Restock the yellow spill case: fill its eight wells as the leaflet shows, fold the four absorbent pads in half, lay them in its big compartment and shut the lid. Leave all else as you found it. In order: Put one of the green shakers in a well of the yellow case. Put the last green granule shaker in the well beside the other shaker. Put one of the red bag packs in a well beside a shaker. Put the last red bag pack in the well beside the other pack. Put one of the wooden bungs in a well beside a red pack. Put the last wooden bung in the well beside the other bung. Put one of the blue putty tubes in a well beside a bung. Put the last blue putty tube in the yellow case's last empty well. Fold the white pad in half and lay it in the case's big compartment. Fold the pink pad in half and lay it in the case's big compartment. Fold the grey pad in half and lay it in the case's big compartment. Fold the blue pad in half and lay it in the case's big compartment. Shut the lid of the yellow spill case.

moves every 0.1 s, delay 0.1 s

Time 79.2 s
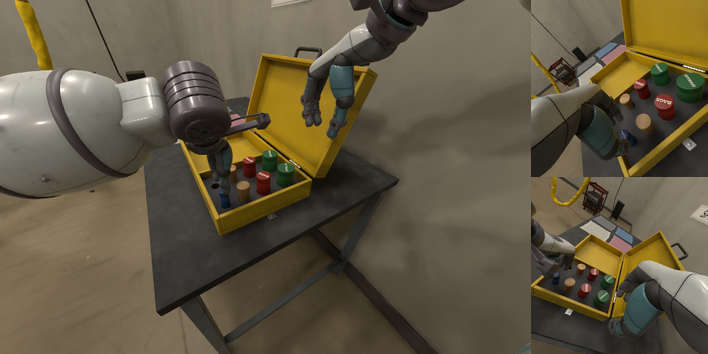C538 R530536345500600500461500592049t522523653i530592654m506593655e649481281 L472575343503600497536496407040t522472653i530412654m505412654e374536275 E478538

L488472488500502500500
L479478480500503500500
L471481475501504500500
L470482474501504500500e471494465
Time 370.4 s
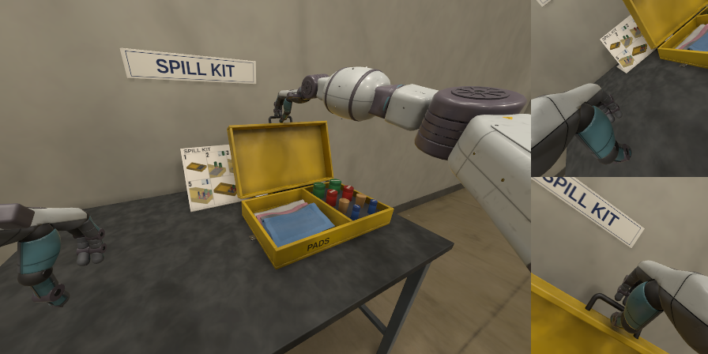C522 R516512485474582552464443573025t522535653i530581655m506581654e592508340 L416570308500600500524500403062t521483653i530401654m506401654e343527198 E475522

R502501497
Rt500505500i500495500m500495500
Rt500505500i500495500m500495500
Rt500505500i500495500m500495500
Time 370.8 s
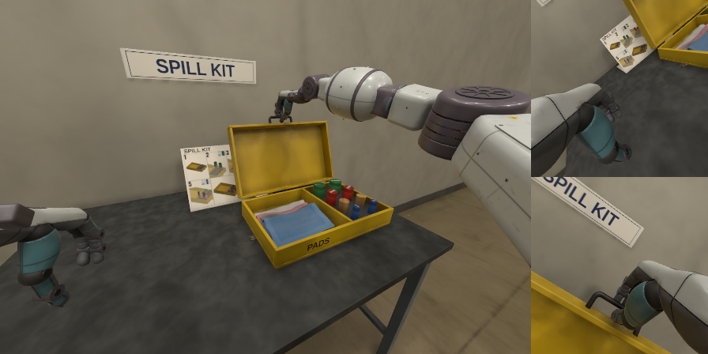C522 R517513484475582552464442573014t522541654i530576655m506575654e594508339 L416570308500600500524500403062t521483653i530401654m506401654e343527198 E475522

Rt500505500i500495500m500498500
Rt500503500i500500499m500501500
Rt500507497i500495498m500497498
Rt501514495i500491497m500494498
Rt502518493i499487496m500492497
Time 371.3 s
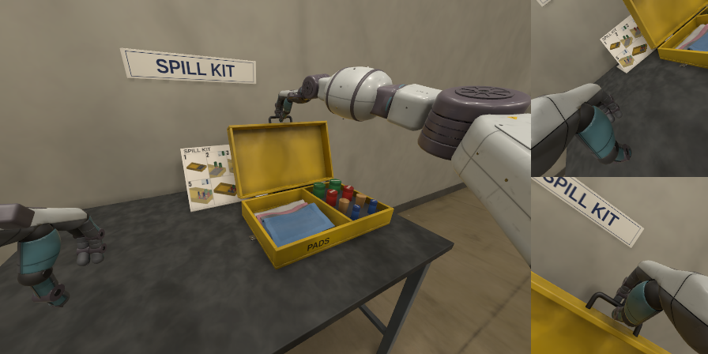C522 R517513484475582552464443573008t522545654i530574654m506574655e594508339 L416570308500600500524500403062t521483653i530401654m506401654e343527197 E475522

hold
hold
R500499499
Ri500488496
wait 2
R501498496
R503497493501500501500
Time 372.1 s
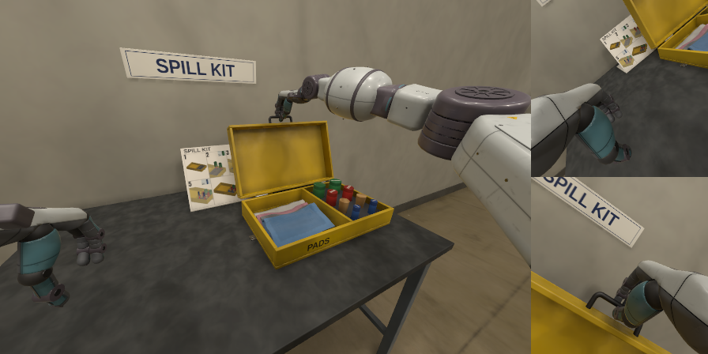C522 R517513484475582552464443573005t521546653i530572654m505572654e594508339 L416570308500600499524499403062t521483653i530401654m506401654e343527197 E475522

R505495490502500501500
R506495487503500501500
R508494483503500502500
R510493480504500502500
